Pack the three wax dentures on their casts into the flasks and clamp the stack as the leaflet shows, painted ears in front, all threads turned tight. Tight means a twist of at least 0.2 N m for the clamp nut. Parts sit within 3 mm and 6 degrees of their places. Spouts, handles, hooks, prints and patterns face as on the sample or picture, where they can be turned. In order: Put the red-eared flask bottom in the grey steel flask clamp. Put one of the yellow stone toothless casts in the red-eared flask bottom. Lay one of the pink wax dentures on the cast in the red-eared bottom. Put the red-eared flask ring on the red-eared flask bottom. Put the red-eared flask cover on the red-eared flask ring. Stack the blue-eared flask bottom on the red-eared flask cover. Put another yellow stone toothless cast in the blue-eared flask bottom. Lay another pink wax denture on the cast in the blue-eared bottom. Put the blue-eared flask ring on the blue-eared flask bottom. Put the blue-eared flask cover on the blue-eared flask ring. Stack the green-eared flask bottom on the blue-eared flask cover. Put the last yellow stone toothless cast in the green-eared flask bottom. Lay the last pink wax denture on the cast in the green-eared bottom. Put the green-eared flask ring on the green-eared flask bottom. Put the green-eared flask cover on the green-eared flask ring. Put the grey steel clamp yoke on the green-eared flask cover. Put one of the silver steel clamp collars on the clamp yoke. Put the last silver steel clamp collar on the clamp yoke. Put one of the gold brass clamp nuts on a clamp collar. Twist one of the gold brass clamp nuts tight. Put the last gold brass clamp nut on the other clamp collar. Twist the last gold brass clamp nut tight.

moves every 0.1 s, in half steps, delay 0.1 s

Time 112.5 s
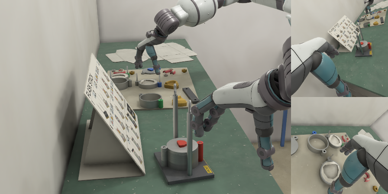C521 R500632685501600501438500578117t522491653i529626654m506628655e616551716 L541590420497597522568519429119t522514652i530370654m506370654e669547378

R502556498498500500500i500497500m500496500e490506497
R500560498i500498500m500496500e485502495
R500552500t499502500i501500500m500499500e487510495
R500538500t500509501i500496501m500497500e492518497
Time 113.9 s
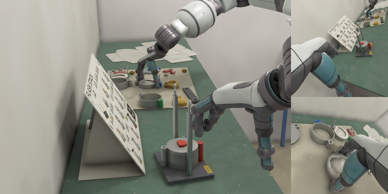C521 R500648684501600500438501578098t521499653i530617655m506618655e613555715 L541590420497597522568519429119t522514652i530370654m506370654e669547378

Rt500504500i500495500m500495500
Rt500504500i500495500m500495500
Rt500504500i500501500m500495500
R500498500t500504500i500502500m500495500
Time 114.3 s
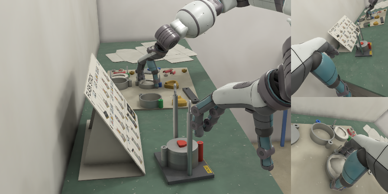C521 R500648684501600500438501578088t522504653i530612655m506611655e613555715 L541590420497597522568519429119t522514652i530370654m506370654e669547378

Rt500499500i500499500m500500499
Rt500512500i500489500m500496499
Rt501526499i500481500m500492499
Rt501536497i500477499m500488499
hold
R500496500t502536496i499476499m500487499
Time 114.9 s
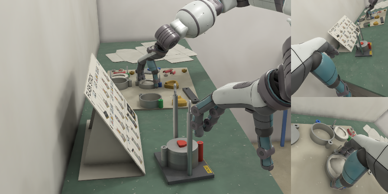C521 R500648684501600500438501578083t521506653i530611655m506609654e613555715 L541590420497597522568519429119t522514652i530370654m506370654e669547378

R500488500
R500474500
R500458500
R500452500
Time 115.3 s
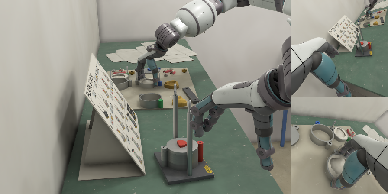C521 R500646684501600500438501578083t521507654i530611655m505609654e613555716 L541590420497597522568519429119t522514652i530370654m506370654e669547378

R500460500
R500476500
hold
hold
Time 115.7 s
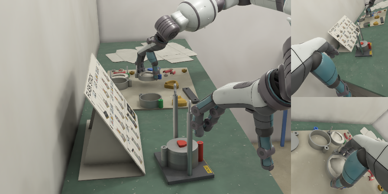C521 R500638684500600500438501578083t521507654i530611655m505609654e615554716 L541590420497597523568519429119t522514652i530370654m506370654e669547378

hold
R500486498
R500468498
R501442488
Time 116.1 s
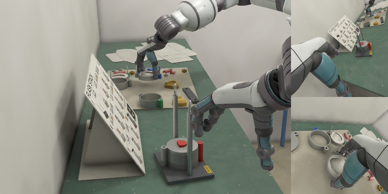C521 R500637684501600500438501578083t521507654i530611655m505609654e615554716 L541590420497597522568519429119t522514652i530370654m506370654e669547378

R506426475
R507418449500496500500e494478499
R511426427e481474494
R511438408502494500500e469476487
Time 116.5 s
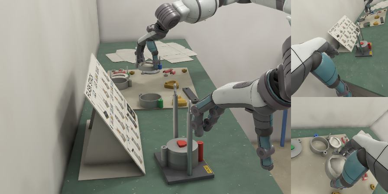C521 R501624679500600499437501578083t521507654i530611655m505609654e616552716 L541590420497597522568519429119t522514652i530370654m506370654e669547378

R512454398502492498500e458476482
R512462394500490498500e452476479
R514466392500490498500e449470475
R516470392500490500500e447470473
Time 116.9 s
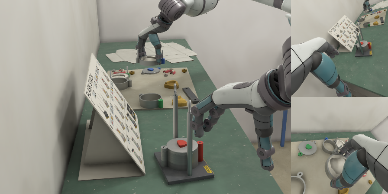C521 R503613659500600500433500575083t521507654i530611655m505609654e608547713 L541590420497597522568519429119t522514652i530370654m506370654e669547378

R516470392500490500500e445470469
R514468392498490498500e442468465
R516470392498490498500e440472462
R514468392500490500500e438472458
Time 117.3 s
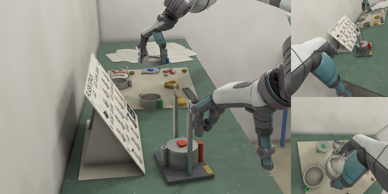C521 R506607636500600500428500570083t521507654i530611655m505609654e597540707 L541590420497597522568518429119t522514652i530370654m506370654e669547378

R514470394500490498500e435466450
R514470394500488498500e437466448
R516468392500488500500e438462444
R516470392500490500500e436468438
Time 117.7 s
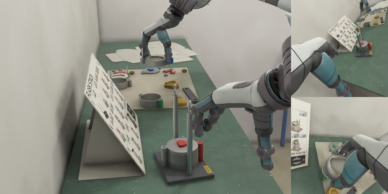C521 R509600613500600501423500564083t521507654i530611655m505609654e583533697 L541590420497597522568519429119t522514652i530370654m506370654e669547378

R514468392498490500500e439468436
R514470394498490498500e441466427
R514468394500490498500e442464425
R514468394500490500500e446464423
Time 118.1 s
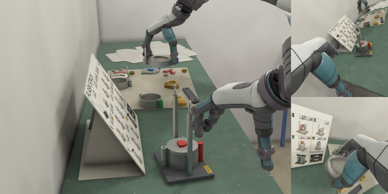C521 R512594590500600500418500558083t521507654i530611655m505609654e570526683 L541590420497597522568518429119t522514652i530370654m506370654e669548378

R516470394500488500500e450468421
R516470394500488500500e454468416
R514470392498490500500e455472412
R514474392498490500500e459474410
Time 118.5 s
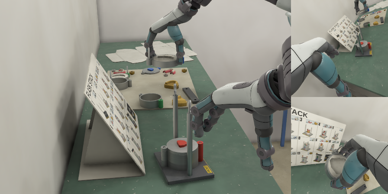C521 R515588567500600501414500551083t521507654i530611655m505609654e559519665 L541590420497597522568518429119t522514652i530370654m506370654e669548378

R516476392500490500500e461478407
R516480392500490500500e465480405
R515484390498490500500e468484403
R515488390498492500500e472484402
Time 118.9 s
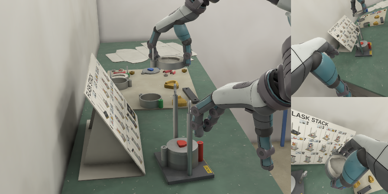C521 R518583544500600501411500545083t521507654i530611655m505609654e550514645 L541590420497597522568518429119t522514652i530370654m506370654e669548378

R515492390500494500500e474490398
R513500390500494500500e479490393
R514514396e482500397
R512534414498498500500e482516415
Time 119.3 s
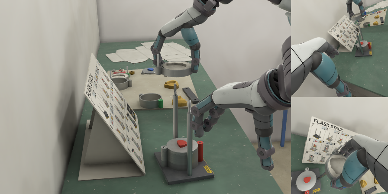C521 R521582521501600501408500540083t521507654i530611655m505609654e545512623 L541590420497597522568518429119t522514652i530370654m506370654e669548378

R508560441e482532435
R503586472e481544466
R501604492e480554480
R500610502e481558488
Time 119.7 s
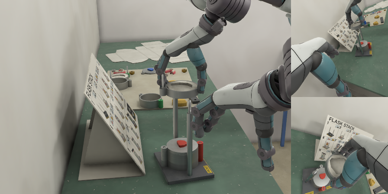C521 R523594507501600501408500539083t521507654i530611655m505609654e541517608 L542590420497597523568519429119t522514652i530370654m506370654e669548378

R500608502e481562490
R500600500e483556490
R500590500e489548487
R502568502
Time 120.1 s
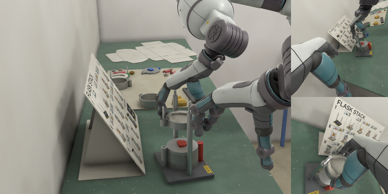C521 R523616507501600500408500539083t521507654i530611655m505609654e537530605 L541590420497597522568519429119t522514652i530370654m506370654e669547378

R500536500
R502516502
hold
R500498500
